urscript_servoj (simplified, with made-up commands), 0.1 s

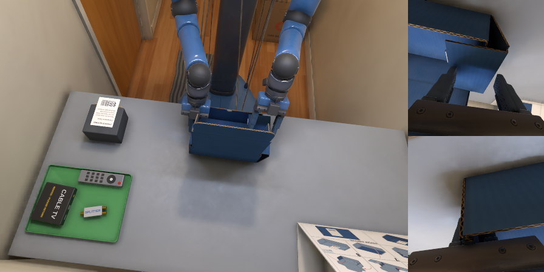R joints -17 -1 101 -7 -79 18, 498 -118 22, 38 -1 -92, 2 100 0, 13. L joints -14 -3 115 -3 -82 12, 503 120 99, 50 -7 -86, 4 100 -6, 68. Torso joints 756. Base. Camera 923 -73 896, -41 0 -91, -11 99 5
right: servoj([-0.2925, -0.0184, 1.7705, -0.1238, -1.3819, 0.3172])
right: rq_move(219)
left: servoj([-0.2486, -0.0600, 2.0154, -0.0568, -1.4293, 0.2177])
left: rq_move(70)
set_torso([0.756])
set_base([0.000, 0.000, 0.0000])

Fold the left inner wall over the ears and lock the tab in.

right: servoj([-0.2956, -0.0302, 1.7487, -0.1342, -1.3231, 0.3341])
right: rq_move(243)
left: servoj([-0.2004, -0.0710, 1.9962, 0.0459, -1.3856, 0.1864])
left: rq_move(108)
set_base([0.000, 0.000, -0.0002])
